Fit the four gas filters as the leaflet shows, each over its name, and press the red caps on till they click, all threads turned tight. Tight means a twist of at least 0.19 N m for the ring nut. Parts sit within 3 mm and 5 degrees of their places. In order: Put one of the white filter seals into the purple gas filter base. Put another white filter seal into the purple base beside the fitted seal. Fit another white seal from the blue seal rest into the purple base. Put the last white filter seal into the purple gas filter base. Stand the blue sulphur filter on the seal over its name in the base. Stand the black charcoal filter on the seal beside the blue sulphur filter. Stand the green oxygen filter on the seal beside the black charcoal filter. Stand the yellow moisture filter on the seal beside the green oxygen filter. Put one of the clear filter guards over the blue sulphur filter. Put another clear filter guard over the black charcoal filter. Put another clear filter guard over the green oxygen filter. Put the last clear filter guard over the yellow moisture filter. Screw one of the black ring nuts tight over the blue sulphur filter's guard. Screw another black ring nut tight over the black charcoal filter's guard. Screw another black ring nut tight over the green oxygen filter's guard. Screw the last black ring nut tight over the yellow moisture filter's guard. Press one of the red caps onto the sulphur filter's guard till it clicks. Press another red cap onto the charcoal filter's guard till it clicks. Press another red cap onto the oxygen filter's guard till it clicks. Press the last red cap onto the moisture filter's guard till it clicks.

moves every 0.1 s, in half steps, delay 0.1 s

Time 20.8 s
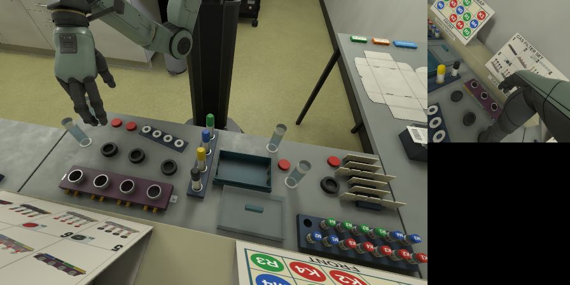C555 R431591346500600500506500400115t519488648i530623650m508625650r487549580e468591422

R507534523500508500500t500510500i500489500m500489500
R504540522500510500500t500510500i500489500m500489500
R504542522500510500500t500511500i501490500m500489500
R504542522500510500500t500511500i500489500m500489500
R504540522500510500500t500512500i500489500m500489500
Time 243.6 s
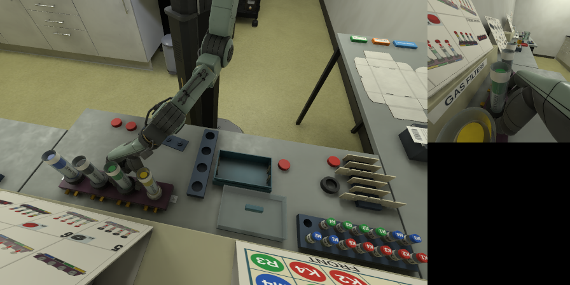C555 R436644310489586451403500523032t514521648i521590650m508554576r487552568e505595415

Rt500499500i501500500
Rt500497500i500502500
Rt502494500i500508500m500499504r500498503
Rt503493500i498509499m500499508r500499506
Rt504496500i498506499m500498509r500499506
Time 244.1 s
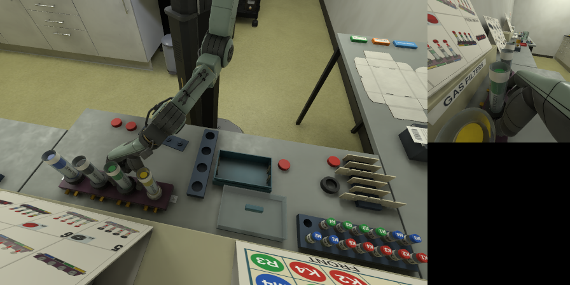C555 R436644310488586451403500524039t515515648i522595650m508553578r487551569e505595415

Rm500500507r500499507
R500500504t502501500i499500500m500500506r500499506
R504494520r500498505
R509486541
R511470557500498500500
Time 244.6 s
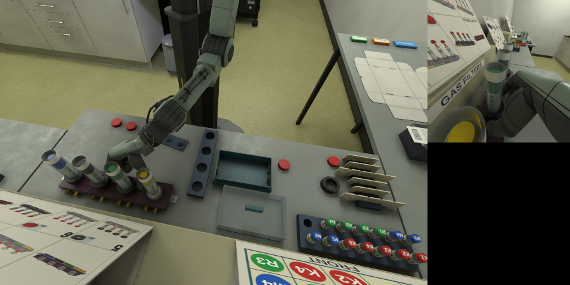C555 R437643313488586451403500524043t519513648i519599650m508552589r487549579e506596417

R509452563500496500500
R508428551500490500500
R510412531502484500500
R521406504502480500500
R536412480500478500500
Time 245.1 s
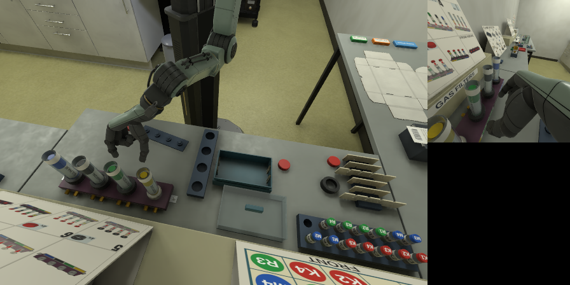C555 R440625326493587450401500515043t519514648i519599650m508552589r487548579e510600429

R556426465500476500500
R572440458500476500500
R584454456500476500500
R588466458500476500500
R590472460500476500500
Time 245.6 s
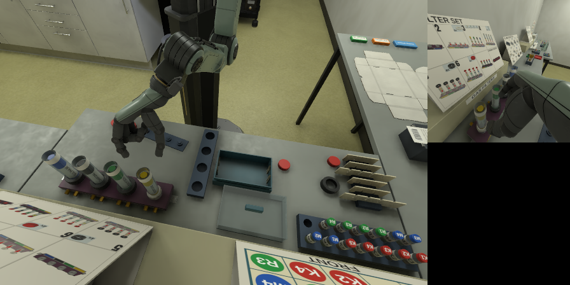C555 R459608316503587450400500493043t519514648i519599650m508552589r487548579e511599424

R594476461500474498500
R597482467500474498500
R597488471500476498500
R600490475500476500500
R600492477500476500500
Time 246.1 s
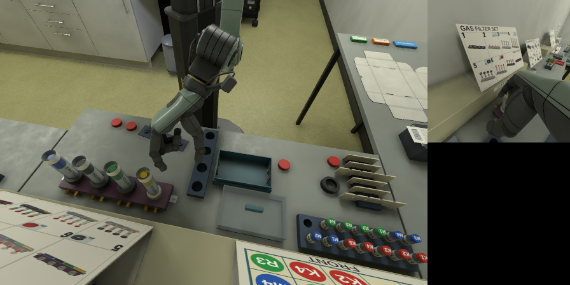C555 R486603307514587452405500470043t519514648i519599650m508552589r487548579e515598421

R600496481500476498500
R601498484500476498500
R602500490500476498500
R602500494500476498500
R602504498500476498500
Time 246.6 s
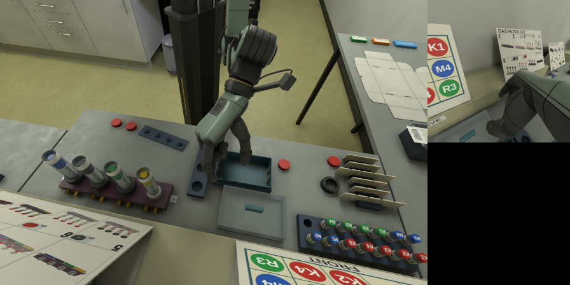C555 R515602303525587457414500450043t519514648i519599650m508552589r487548579e521598420

R603506500500476500500
R601510505500476500500
R602514509500474498500
R600516515500474498500
R599518517500476498500
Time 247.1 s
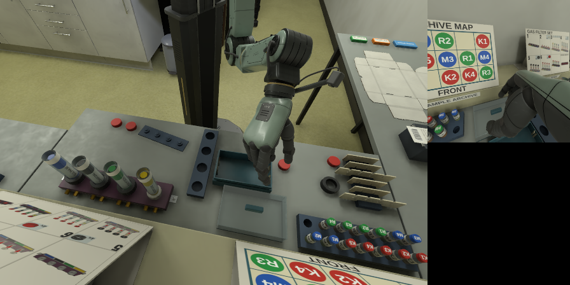C555 R544605305534587464428500431043t519514648i519599650m508552589r487548579e527599422

R599524519500476498500
R595530523500476498500
R592538526500476498500
R588544528500476500500
R582552531500476500500
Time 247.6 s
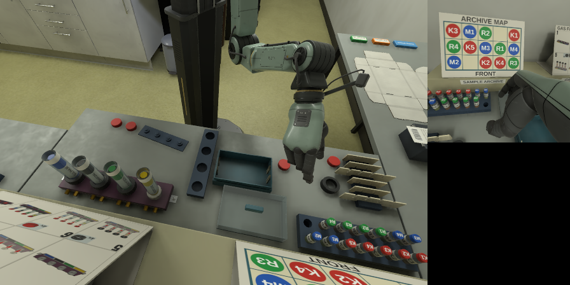C555 R571613311541587472445500417043t519514648i519599650m508552589r487548579e530600427

R576560528500476498500
R571570520500476498500
R567576508500478498500
R562582497500480498500
R555580490500482498500
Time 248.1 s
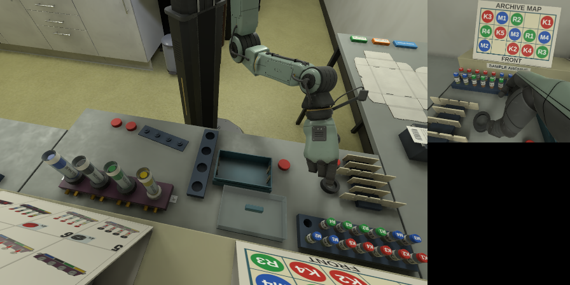C555 R592632317546587482465500406043t519514648i519599650m508552589r487548579e532601431

R541566489500488500500
R527548491500494500500
R511524495
R502506498
hold
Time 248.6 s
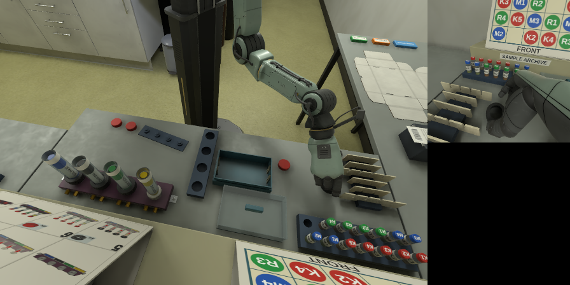C555 R600645315548587486472500404043t519514648i519599650m508552589r487548579e535600428

hold
hold
R498510500
R498520500
R500522500500498500500
R500522500t500502500i500498500
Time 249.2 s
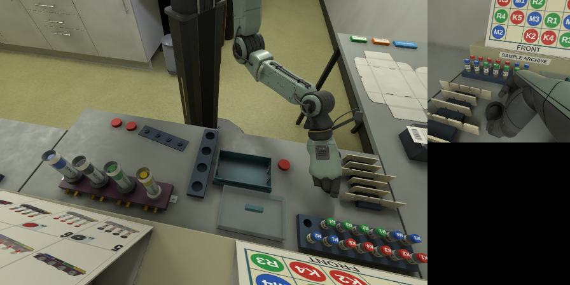C555 R600647315548587486472500404043t519514648i519599650m508552589r487548579e534600428

R500518500t500506500i500495500
R500512500i500495500
R500506500i500495500
R500502500t500504500i500495500
Ri500495500
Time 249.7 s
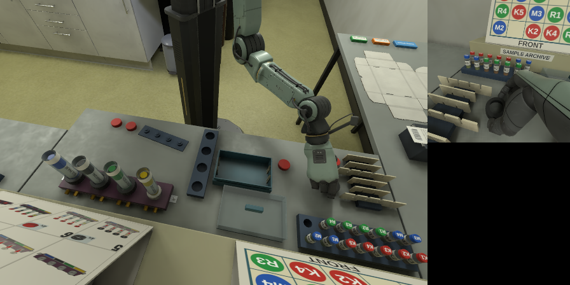C555 R600651315548587487473500404035t519519648i519594650m508552589r487548579e534600428

Rt501503500i500495500
Ri501497500
Rt501510499i501490499m500500497r500500497
Rt501517497i502484497m500500496r500500496
Rt501519497i502482497
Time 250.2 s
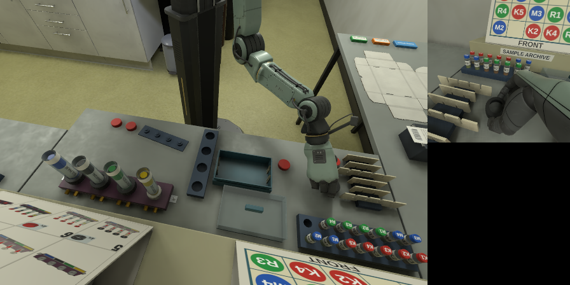C555 R600651315548587487473500404031t519521648i520590650m508552588r487548578e534600428

R498498500t501520497i502481497m500500496r500500497
R486484502500502498500i502481496m500500496r500500497
R470466503500504498500m500500496r500500497
R444454504500508500500m500500496r500501497
R420448503500512500500m500500496r500501497
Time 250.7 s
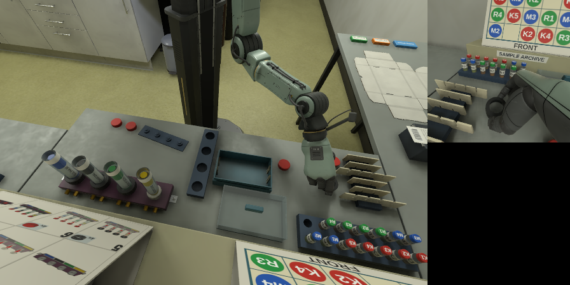C555 R595646315548586485471500404030t519522649i519589650m508552581r487548573e533600429

R409448494500516500500
R407448482500518500500m500501497r500501497
R406452472500518502500
R406458468500518502500
R404458471500520500500m500501499r500502499
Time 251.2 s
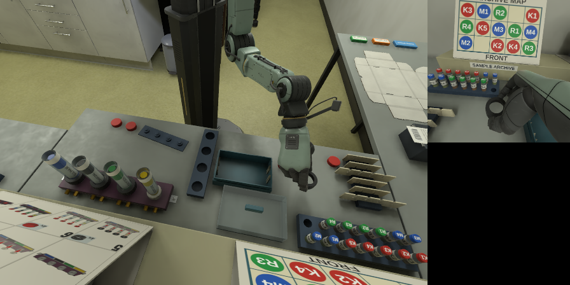C555 R570632311545586478456500410030t519522649i519589650m508553577r487550569e527602433

R404458473500520500500
R403460477500520502500
R399464479500520502500
R399466483500520502500
R398466487500518500500
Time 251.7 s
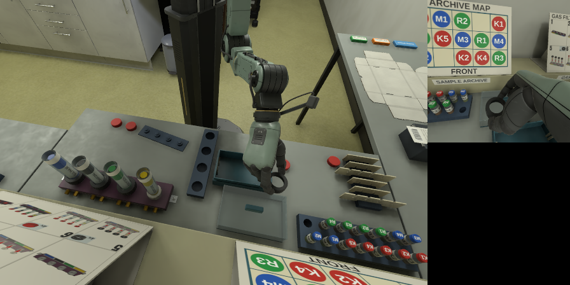C555 R542622304541586470440500420031t519522649i519589650m508554576r487552568e524601430

R398466491500518500500
R399468495500520502500
R397470500500520502500
R398472504500520502500
R398470508500518502500
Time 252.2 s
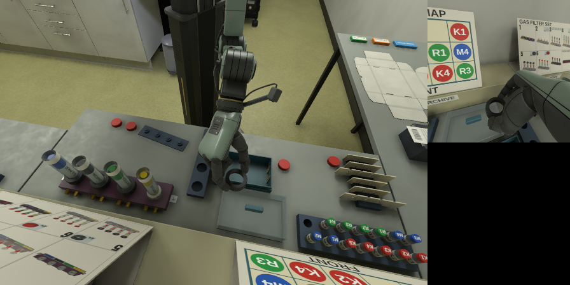C555 R513613303535586463427500432031t519522649i519589650m508554576r487552568e519600426

R397472512500518500500
R397474516500520500500
R398476520500520502500
R399478516500520502500
R398482508500520502500
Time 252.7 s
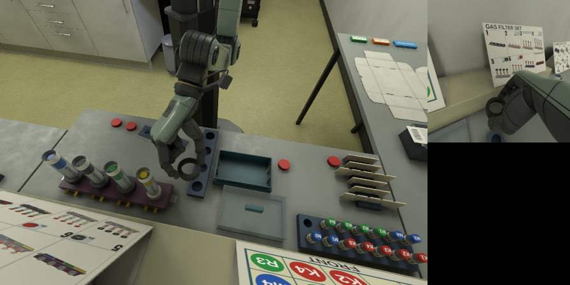C555 R484606307528586458416500446031t519522649i519589650m508554576r487552568e513599424

R395488498500518500500
R400498491500516500500
R422512491500512502500
R451522495500508502500
R478516499
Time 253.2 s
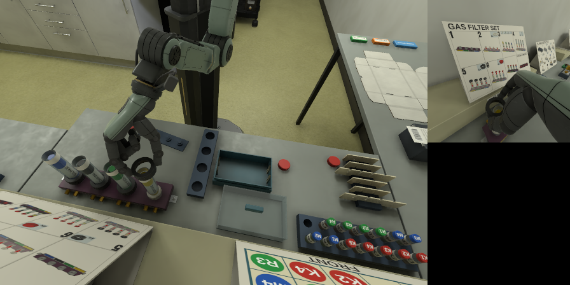C555 R459605305522586454409501458031t519522649i519589650m508554576r487552568e505596418

R496506500
hold
hold
hold
hold
hold
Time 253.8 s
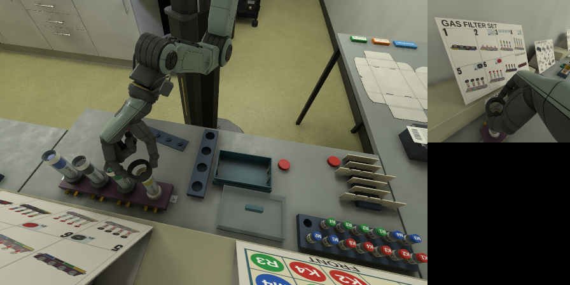C555 R457607305521586454409500459031t519522649i519589650m508554576r487552568e504596418

R502498500
hold
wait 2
R500512502502500500500
R502526504t500520496
R502534504
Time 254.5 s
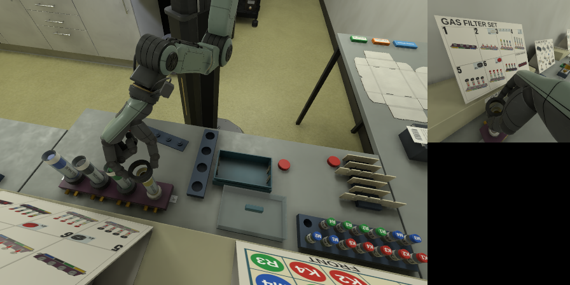C555 R457609305521587455409500459031t519522649i519589650m508554576r487552568e505596418

R500538502
R498550502
R500562502
R500566502
R500564500
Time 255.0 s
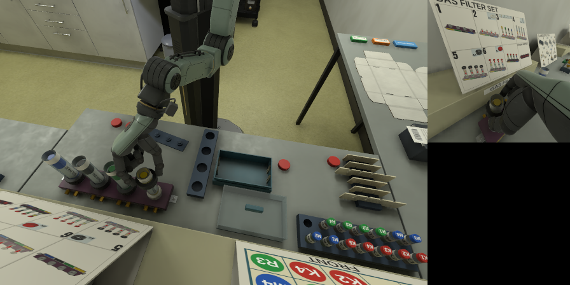C555 R457623306521587455409501459030t517522648i519589650m508554576r487552568e506598422

R498566500
R498564502
R500550502
R500536502
R500526500
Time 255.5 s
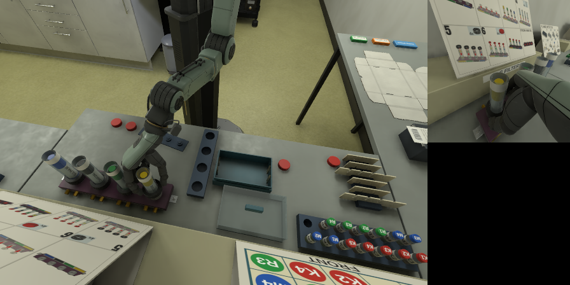C555 R457639306521587455409501459030t517522648i519589650m508554576r487552568e508599425

R500520500t503520497
hold
R500504502
hold
hold
